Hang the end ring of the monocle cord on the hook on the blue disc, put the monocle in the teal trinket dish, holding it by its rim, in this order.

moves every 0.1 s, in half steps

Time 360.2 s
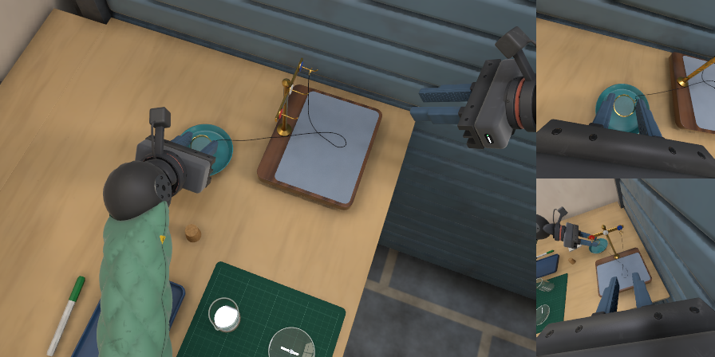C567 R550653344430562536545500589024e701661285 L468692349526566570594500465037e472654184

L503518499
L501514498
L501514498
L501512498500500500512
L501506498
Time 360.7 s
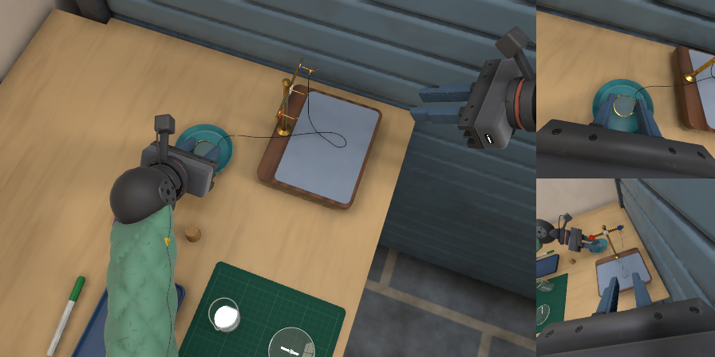C567 R550653344430562536545500589024e701661285 L469697349526566570594500465037e473656185

hold
hold
hold
hold
L498478492e502500508
L494460482
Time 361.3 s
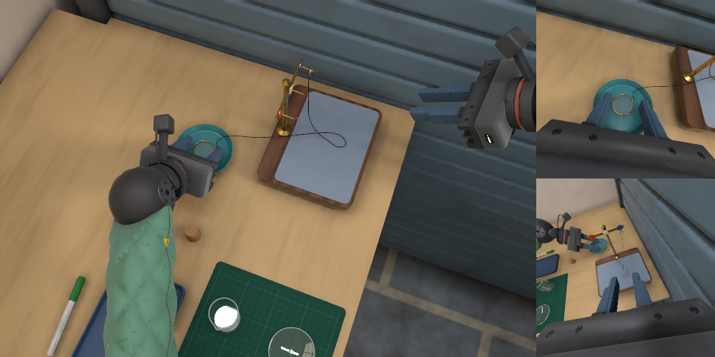C567 R550653344430562536545500589024e701661285 L469694348526566570594500465049e473656184

L488448469
L485442456
R499496497 L478432440
L474428428
L473428425
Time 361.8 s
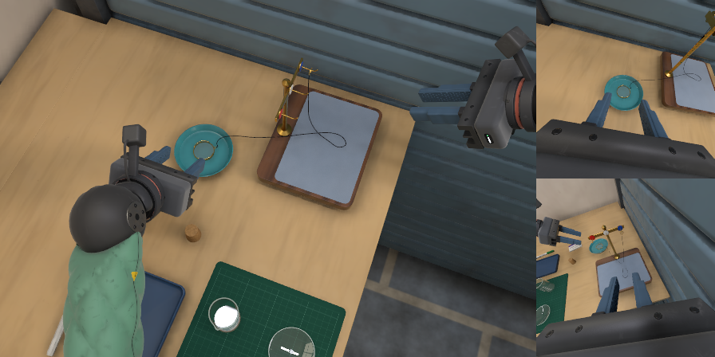C567 R550653344430562536545500589024e701661286 L463678333525566570594501466049e464652171

L476434432
L482450449
R503498499 L488466467e491492485
L496484484
hold
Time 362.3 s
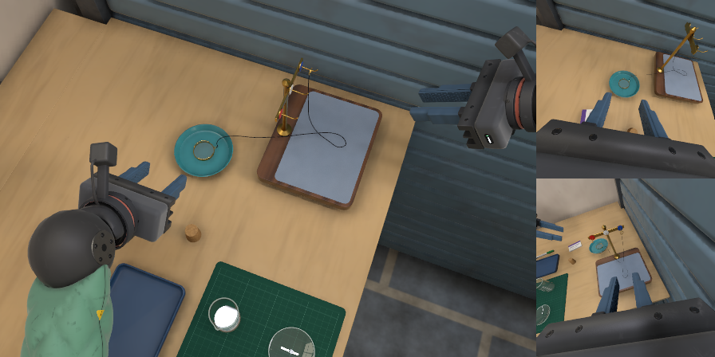C567 R550653344430562536545500589024e701661286 L459668323526566570594500465049e459648160

L503496499
hold
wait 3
R501498498 L504496500
hold
hold
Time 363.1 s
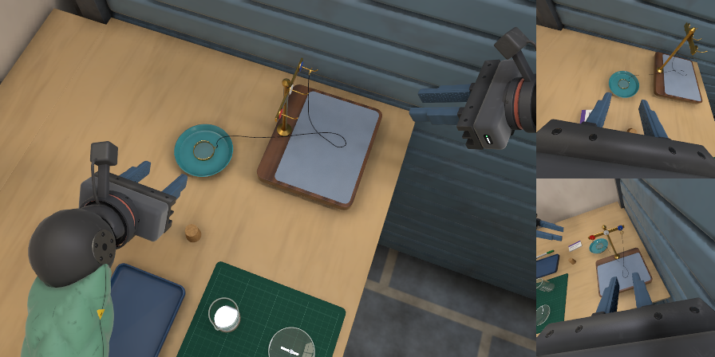C567 R550653344430562536545500589024e701661285 L460668323526566570594500465049e459648160

hold
R503496499
hold
hold
hold
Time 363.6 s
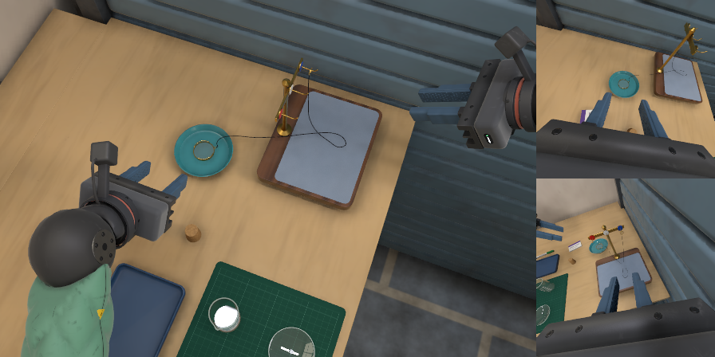C567 R550653344430562536545500589024e701661286 L460668323526566570594500465049e459648160

hold
hold
hold
hold
hold
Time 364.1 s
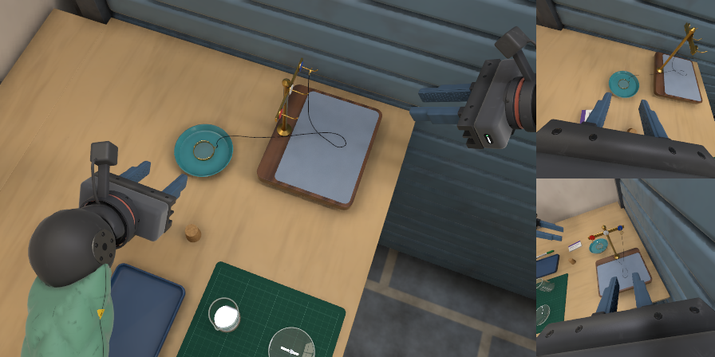C567 R550653344430562536545500589024e701661286 L460668323526566570594500465049e459648160

done
